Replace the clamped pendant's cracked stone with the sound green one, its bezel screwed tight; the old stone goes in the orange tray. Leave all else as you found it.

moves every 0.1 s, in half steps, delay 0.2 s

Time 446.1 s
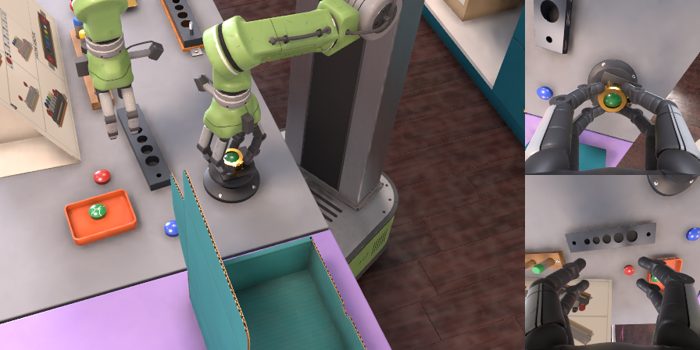C550 R447735479500600500532500405074t518455647i518545647m482545647r482455646e478677550 L498747464500600500577500563022t518519645i518481646m482482645r482518645e555700513

L502500503500620500500i502521492m502519492r502482493
L502500503500624500500i502521492m502519493r502482493
L502500503500626500500i502521492m502519493r502482493
L502500503498624501500i502521492m502519493r502482493
L504500502498626501500i502521492m502519493r502482493
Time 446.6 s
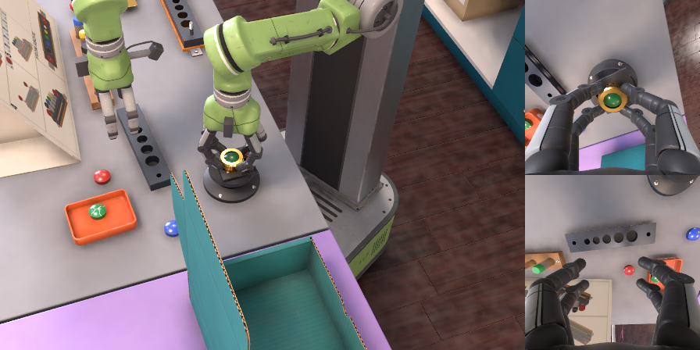C550 R447735479500600500532500405074t518455647i518545647m482545647r482455646e478677550 L497747464500600500597500476022t518519645i518481646m482482645r482518645e556699514

L504500502499624498500i502520492m502519492r502482493
L502500503499624498500i502521492m502519492r502482493
L502500503500626500500i502521492m502519492r502482493
L504500502498626501500i502520492m502519492r502482493
L503500501498624501500i502520492m502519493r502481493
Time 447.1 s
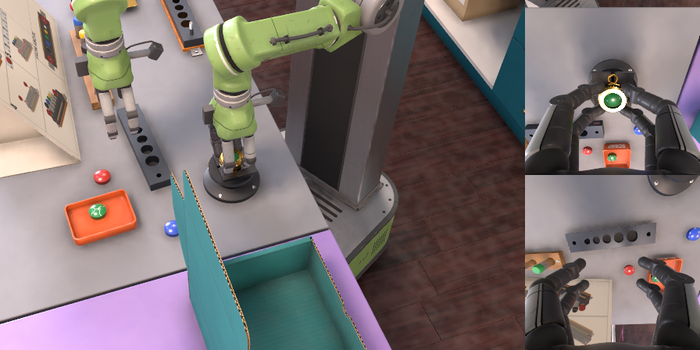C550 R447735479500600500532500405074t518455647i518545647m482545647r482455646e478677550 L497747464499600500521500402022t518519645i518482646m482482645r482519645e556698514

L503500501498624501500i502520492m502519493r502481493
L501500502500626500500i502520492m502519492r502481492
L501500502500624500500i502520492m502519492r502481492
L501500502498624501500i502519492m502518493r502482493
L501500502498626501500i502518493m502517493r502483493
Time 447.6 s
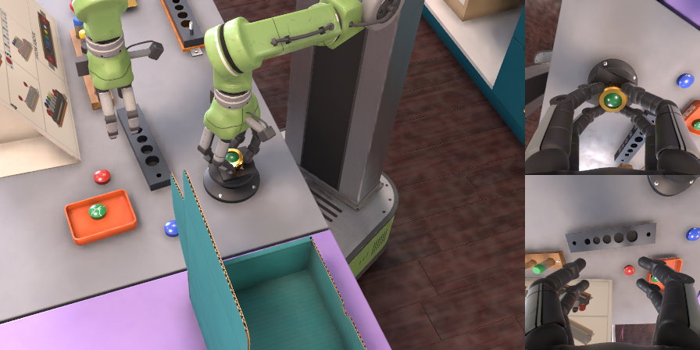C550 R447735479500600500532500405074t518455647i518545647m482545647r482455646e478677549 L498747464499600501421500439022t519519645i518482646m482482645r482519645e556695514

L501500502498626501500t499488495i502518493m502517493r502483493
L501500502500626500500i502518493m502516493r502483493
L501500502500626500500t499492497i502512496m502511496r502489496
L499500503500624500500t500498499i500503499m500503499r500497499
L499500503498608501500t500501500i500499500m500499500r500501500
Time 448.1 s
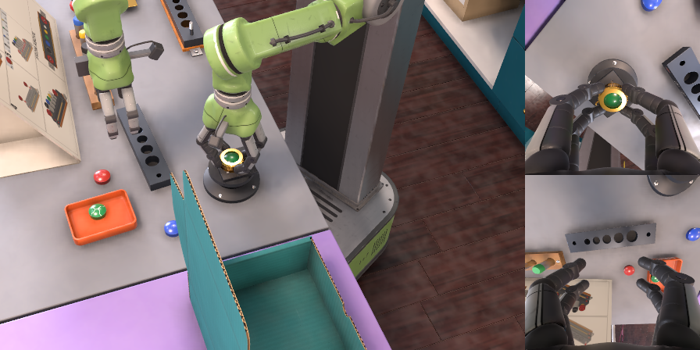C550 R447735479500600500532500405074t518455647i518545647m482545647r482455646e478677549 L498747464500600501417500555022t518520645i518481646m482482645r482519645e556692514

L502500503498564501500t500501500i500499500m500499500r500501500
L501500502500522500500t500502500i500499500m500499500r500502500
L499500503t500503500i500499500m500498500r500502500
L501498502500482500500t500506500i500494500m500493500r500506500
L501498502500438500500t500507501i500493500m500492501r500507501
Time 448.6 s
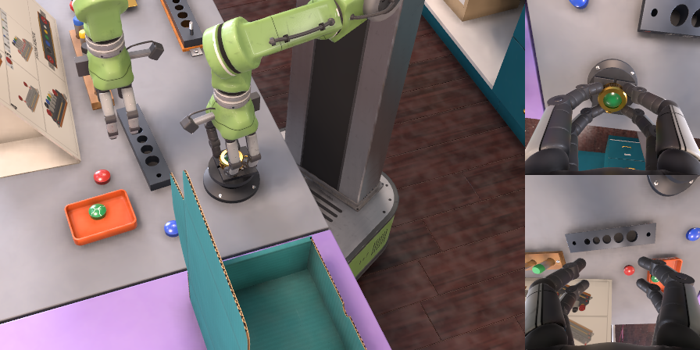C550 R447735479500600500532500405074t518455647i518545647m482545647r482455646e478677549 L498747464501600500454500589027t519522645i518478646m482480646r482521646e556690514

L501498502500398500500t500504501i500493500m500492501r500505501
L501498502500380500500i500497501m500497501
L501498502500378500500
L501498502500378500500i500501500
L501498502500376500500
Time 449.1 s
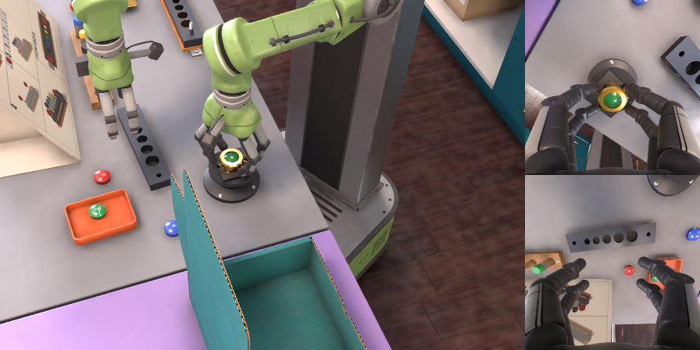C550 R447735479500600500532500405074t518455647i518545647m482545647r482455646e478677549 L498747464500600501403500526041t519528646i518471647m482472647r482527647e556693514

L501498502500378500500
L501498502500378500500
L501500502500376500500
L499498503500376500500
L499498503500378500500
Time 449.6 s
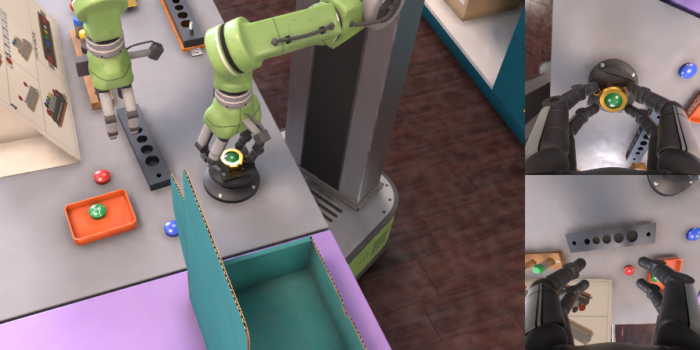C550 R447735479500600500532500405074t518455647i518545647m482545647r482455646e478677549 L498747464499600500426500433040t519528646i518472646m482472647r482527647e556695514

L501498502500378500500
L501498502500378500500
L501498502502376499500
L501498502500376500500
L501500502500376500500
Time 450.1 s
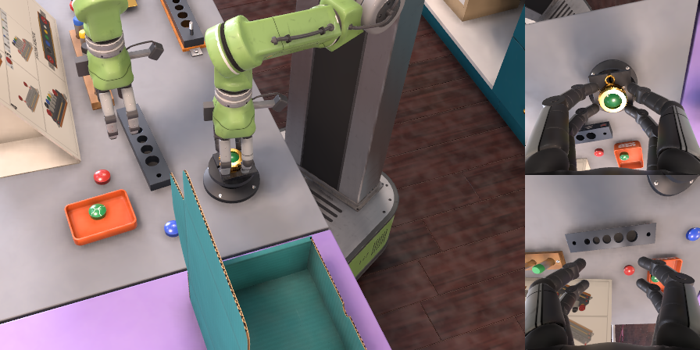C550 R447735479500600500532500405074t518455647i518545647m482545647r482455646e478677549 L498747464499600499527499404040t519528646i518472646m482472647r482527647e556697514

L501498502500378500500
L501498502500378500500
L501498502500378500500
L499498503501376502500t500496500i500504500m500504500r500496500
L501498502501378502500t500495500i500505500m500505500r500495500
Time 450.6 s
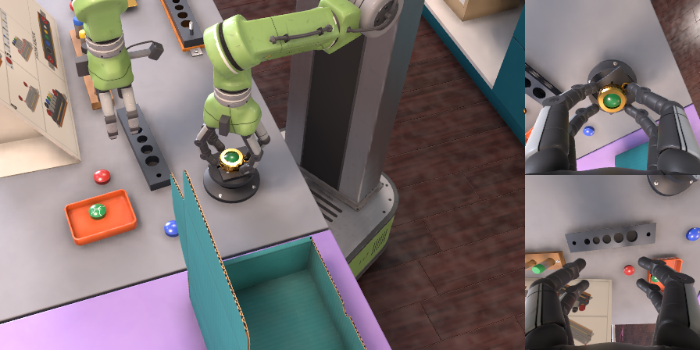C550 R447735479500600500532500405074t518455647i518545647m482545647r482455646e478677549 L498747464500600499598500481040t519528646i518472646m482472647r482527647e556699514

L501498502500392500500m500505500r500495500
L501498502500436500500t500495500i500505500m500505500r500495500
L501500502500476500500t500495500i500505500m500505500r500496500
Lt500497499i500504499m500505499r500495499
Lt500494497i500511496m500512496r500488496
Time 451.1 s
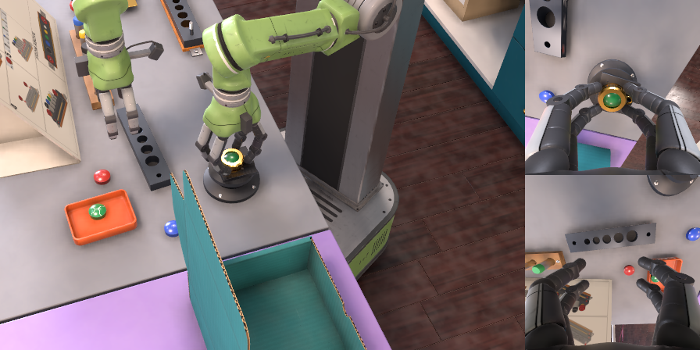C550 R447735479500600500532500405074t518455647i518545647m482545647r482455646e478677549 L498747464500600499580500561027t519521646i518478647m482478647r482522647e555700513

L501498502500516500500t500489495i500518492m500519492r500481492
L501498502500560500500t500488495i500519492m500520492r500480492
L501498502500602500500t499488496i500520493m500520492r500479492
L502496503498622501500t499488496i500520493
L502496503498626501500r500480492
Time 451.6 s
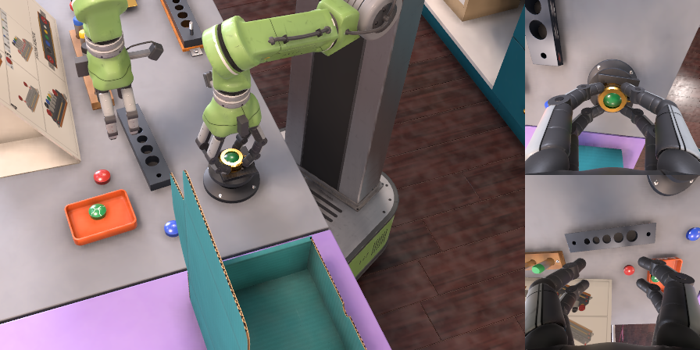C550 R447735479500600500532500405074t518455647i518545647m482545647r482455646e478677549 L498747464500600500596500526022t519518645i518481645m482481646r482519646e555700514

L502496503500626500500
L501496502500624500500t499489496i500519493
L501496502500624500500
L502496503498626501500t499490496i500518493m500518493r500482493
L502498503498626501500
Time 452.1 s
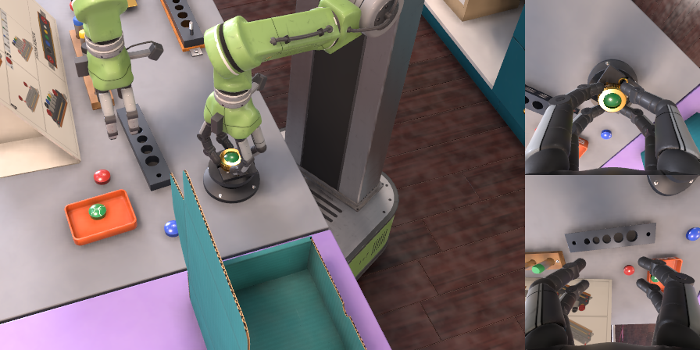C550 R447735479500600500532500405074t518455647i518545647m482545647r482455646e478677550 L498747464499600500566500425021t519518645i518481646m482481646r482519646e556698514

L502496503500626500500
L502496503500624500500
L501496502500624500500i500517494m500517494
L501496502498624501500
L502496503498626501500
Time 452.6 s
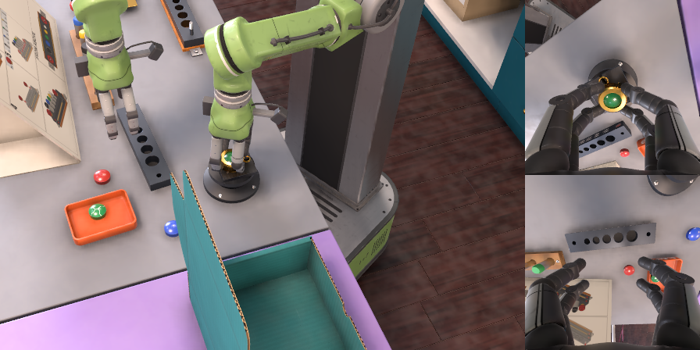C550 R447735479500600500532500405074t518455647i518545647m482545647r482455646e478677550 L498747464499600501460500408021t519519645i518481646m482481646r482519646e556696514

L502496503498624501500
L501496502500624500500
L501496502500624500500
L502496503500624500500
L502496503498624501500
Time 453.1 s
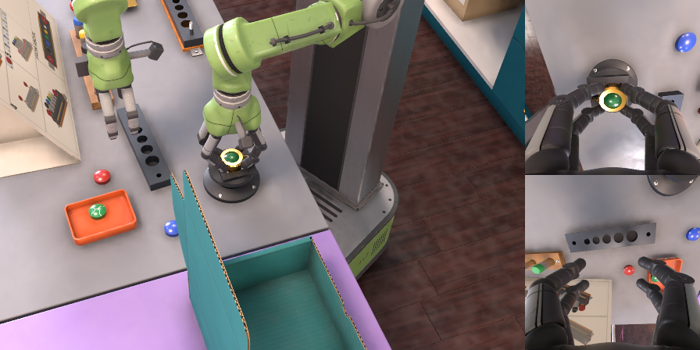C550 R447735479500600500532500405074t518455647i518545647m482545647r482455646e478677550 L498747464500600501401500485022t519519645i518481646m482481646r482519646e556694514

L502496503500626500500t500493498i500511496m500510496r500488496
L502496503500626500500t500498499i500503499m500503499r500497499
L502496503500610500500t500501500i500499500m500499500r500501500
L502498503500564500500t500502500i500499500m500499500r500501500
Lt500502500i500499500m500498500r500502500
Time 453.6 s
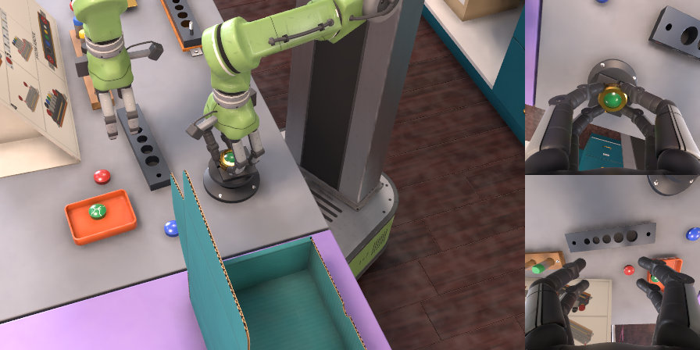C550 R447735479500600500532500405074t518455647i518545647m482545647r482455646e478677550 L498747464501600500450500587024t519520646i518479646m482480646r482521646e556690514

L501498502t500502500i500499500m500498500r500502500
L501498502500482500500t499506500i500495500m500493500r500506500
L501498502500438500500t499506501i500494500m500493500
L501498502500398500500i500494500m500495500
L501498502500380500500i500497500r500502500
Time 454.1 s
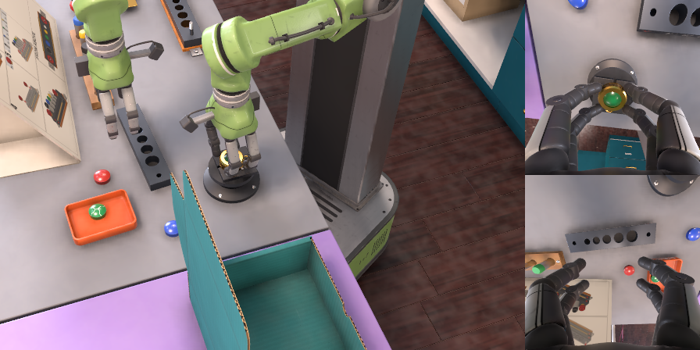C550 R447735479500600500532500405074t518455647i518545647m482545647r482455646e478677549 L498747464501600500450500586033t519525646i518476646m482476646r482525646e556690514

L501500502500376500500
L501500502500376500500
L501498502500376500500
L501498502500376500500
L501498502500376500500
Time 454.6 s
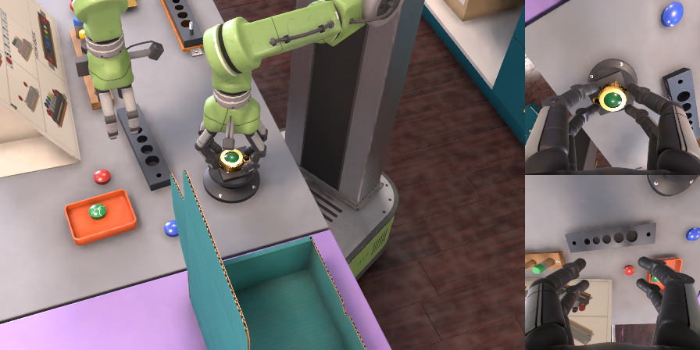C550 R447735479500600500532500405074t518455647i518545647m482545647r482455646e478677549 L498747464500600501400500497040t518528647i518472646m482472646r482527646e556693514

L501500502500376500500
L501498502500376500500
L501498502500376500500
L501498502500376500500
L499498503500376500500
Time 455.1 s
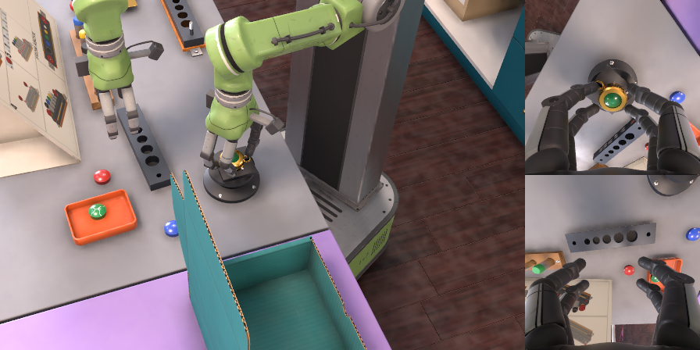C550 R447735479500600500532500405074t518455647i518545647m482545647r482455646e478677549 L498747464499600500459500409040t518528647i518472646m482472646r482527646e556696514

L499500503502376499500
L501500502502376499500
L501498502500376500500
L501498502500376500500
L501498502500376500500
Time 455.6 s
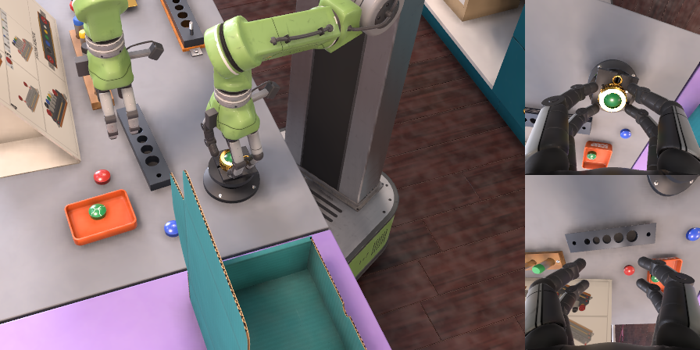C550 R447735479500600500532500405074t518455647i518545647m482545647r482455646e478677549 L498747464500600500564500423040t518528647i518472646m482472646r482527646e556698514

L501498502500376500500
L501498502500376500500t500496500i500503500m500504500r500497500
L502500503500376500500t500495500i500505500m500505500r500495500
L501500502500392500500t500495500
L501498502500436500500t500495500i500504500m500505500r500495500
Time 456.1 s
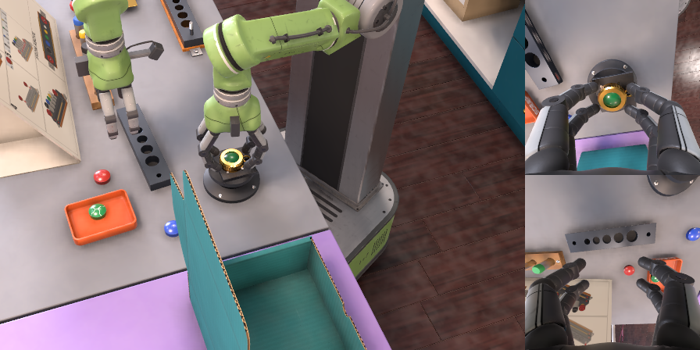C550 R447735479500600500532500405074t518455647i518545647m482545647r482455646e478677549 L498747464500600499597500524037t518526647i518473646m482474646r482526646e555700514

L501498502t500496500i500504500m500504500r500495500
L501498502500496500500i500504500m500504500
Lt500496499i500505499m500506499r500495499
Lt500490496i500513495m500514495r500487495
L501500502500516500500t500486494i500518493m500520492r500482493
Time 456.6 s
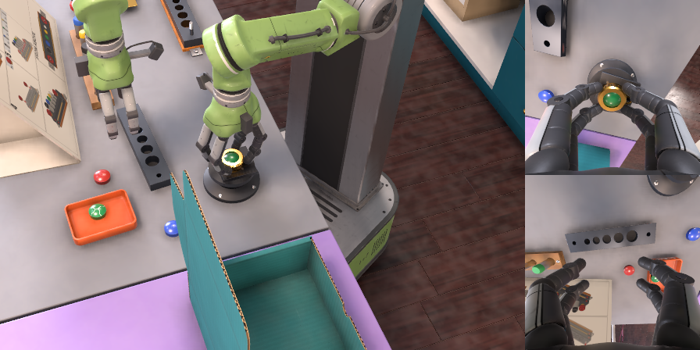C550 R447735479500600500532500405074t518455647i518545647m482545647r482455646e478677549 L498747464501600499580500560027t518521647i518478647m482478647r482520647e555700513

L501498502500560500500t500488495i500516494m500517493r500485494
L501498502498602501500
L501498502498622501500i500516494m500517494r500484494
L502496503500626500500t499488496i500517494
L499496503500624500500m500518494
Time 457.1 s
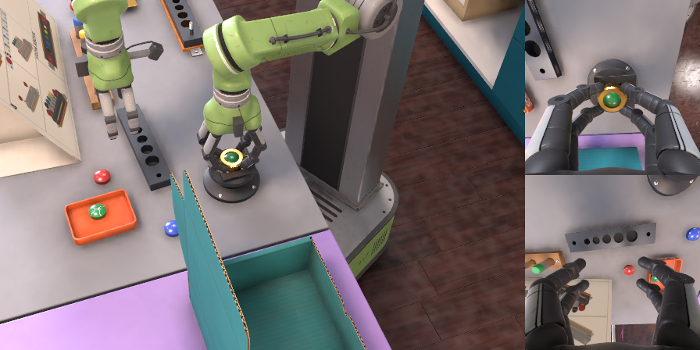C550 R447735479500600500532500405074t518455647i518545647m482545647r482455646e478677549 L498747464500600499599500514023t519519646i518480645m482480646r482518646e555700514

L499498503500624500500m500518493
L502496503500626500500t500489496i500516495m500517494
L502496503500626500500i500515495m500516494r500485494
L502498503500624500500t499490496i500514495m500515494
L502498503498624501500i500513496m500514495r500487495
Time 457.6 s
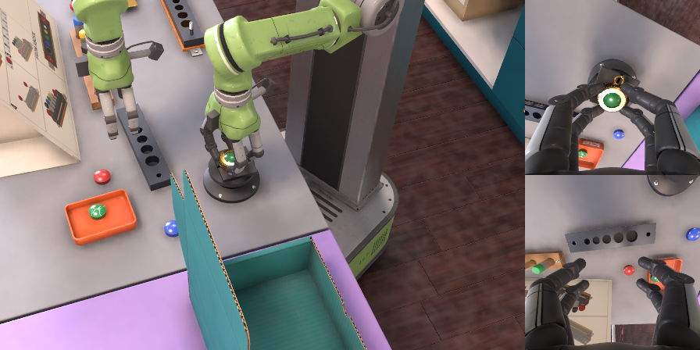C550 R447735479500600500532500405074t518455647i518545647m482545647r482455646e478677549 L498747464499600500555500417022t519518646i518480646m482480646r482519646e556698514

L502498503498626501500t499491497
L502496503500624500500i500512496
L502496503500624500500
L501498502500626500500
L502498503498626501500
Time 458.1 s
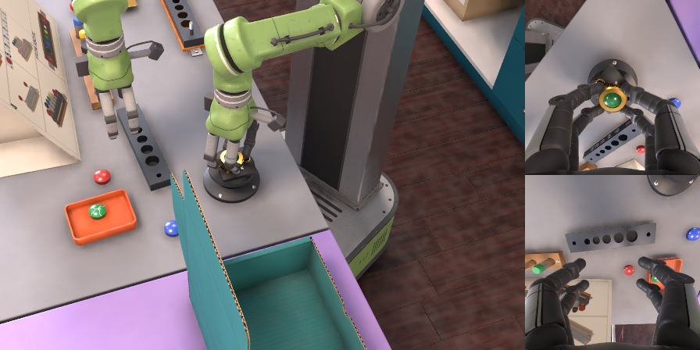C550 R447735479500600500532500405074t518455647i518545647m482545647r482455646e478677550 L498747464499600501440500420023t519519646i518481646m482481646r482519646e556696514

L502496503498626501500m500513496
L501496502500624500500
L501498502500624500500i500511496r500487496
L501498502500624500500
L502496503498626501500t500494498i500507498m500508497r500492497
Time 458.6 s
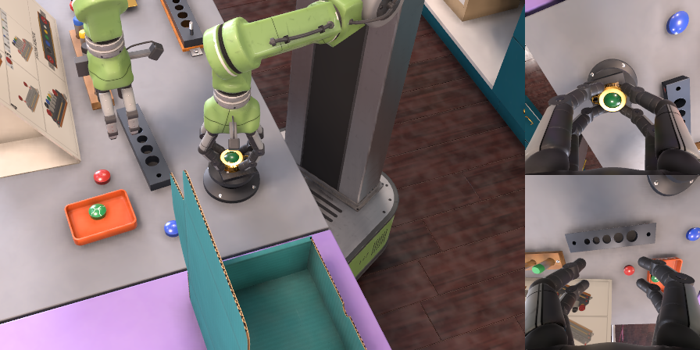C550 R447735479500600500532500405074t518455647i518545647m482545647r482455646e478677550 L498747464500600501400500508023t519519646i518480646m482481646r482519646e556693514

L501496502500626500500t500499499i500502499m500502499r500498499
L501498502500610500500t500501500i500499500m500499500r500501500
L501498502500564500500t500502500i500499500m500499500r500501500
Lt500502500i500498500m500498500r500502500
L501498502500500500500t500502500i500498500m500498500r500502500
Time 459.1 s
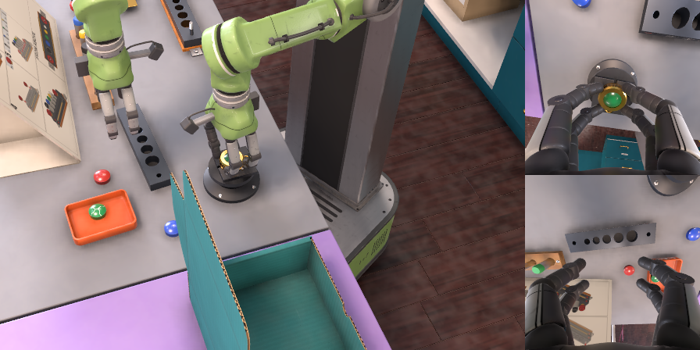C550 R447735479500600500532500405074t518455647i518545647m482545647r482455646e478677549 L498747464501600500456500590026t519521646i518479646m482479646r482521646e556690514

L501498502500482500500t499506500i500494500m500494500r500506500
L501498502500440500500i500494500
L501498502500400500500i500496500
L501498502500382500500
L501500502500380500500r500501500
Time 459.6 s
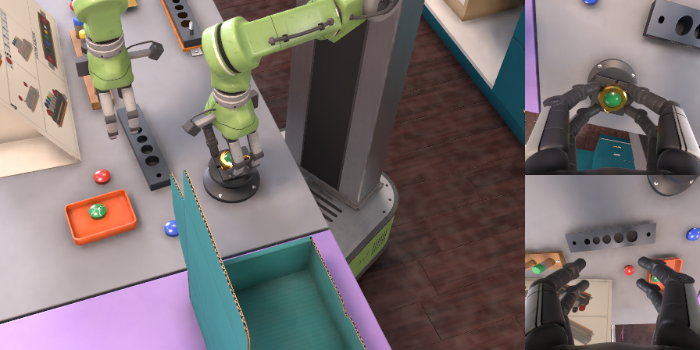C550 R447735479500600500532500405074t518455647i518545647m482545647r482455646e478677549 L498747464501600501436500577038t518527646i518473646m482473646r482526646e556690514

L501498502500380500500
L502498503500380500500
L501498502500378500500
L501500502500378500500
L501500502500380500500
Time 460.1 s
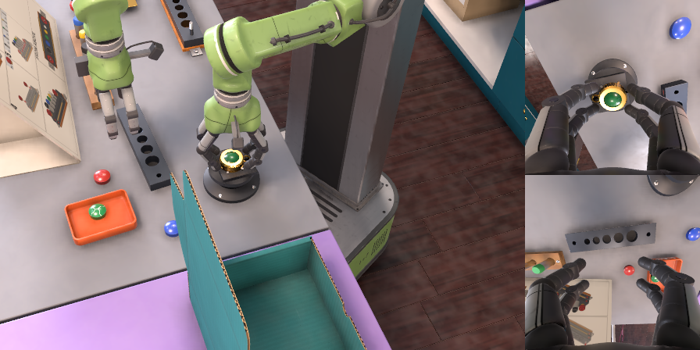C550 R447735479500600500532500405074t518455647i518545647m482545647r482455646e478677549 L498747464500600501402500479039t518528646i518472646m482472646r482527646e556693514

L501498502500380500500
L501498502500378500500
L502500503502380499500
L501500502500380500500
L501498502500380500500
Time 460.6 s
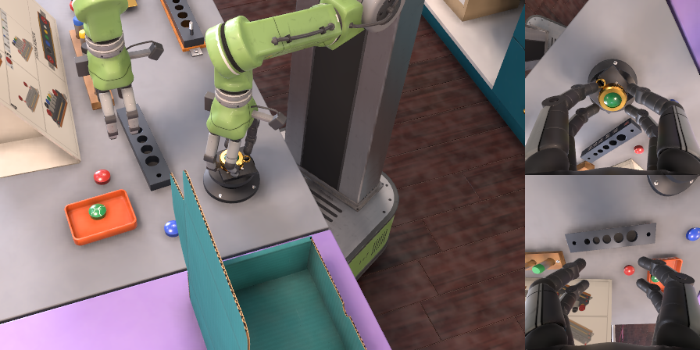C550 R447735479500600500532500405074t518455647i518545647m482545647r482455646e478677549 L498747464499600500483500401039t518528646i518472646m482472646r482527646e556697514

L501498502500378500500
L499498503500378500500
L501498502500380500500
L501498502501380502500t500497500i500503500m500504500r500497500
L501498502501378502500t500496500i500504500m500505500r500496500
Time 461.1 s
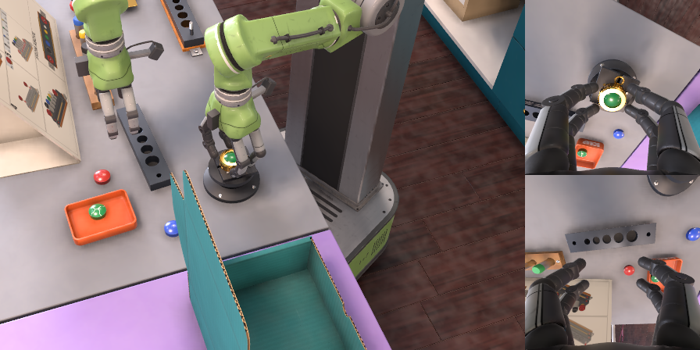C550 R447735479500600500532500405074t518455647i518545647m482545647r482455646e478677549 L498747464500600499573500431039t518528646i518472646m482472646r482527646e556698514

L501500502502394499500t500496500
L501498502502438499500t500496500i500504500m500505500r500496500
L501500502500478500500t500496500i500504500m500505500r500496500
Lt500496500i500504500m500504500r500496500
Lt500499500i500501500m500502499r500499500
